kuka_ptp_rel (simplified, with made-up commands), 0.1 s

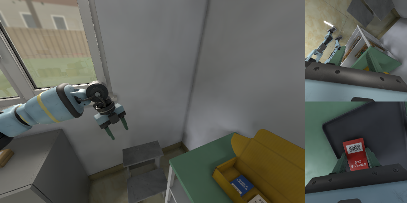R joints 68 102 -108 69 138 -42 -75, 173 -759 22, 23 6 -97, 28 -96 1, 51. L joints 101 49 -78 105 -81 90 -74, 455 200 274, 3 -23 -97, 75 -64 18, 60. Torso joints 503. Base. Camera 124 10 616, 88 10 -47, 11 -99 0

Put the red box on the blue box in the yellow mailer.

R: PTP_REL {A1 -0.05, A2 0.14, A3 0.21, A4 0.13, A5 -0.20, A6 -0.10, A7 0.15}
R: GRIP(42.2)
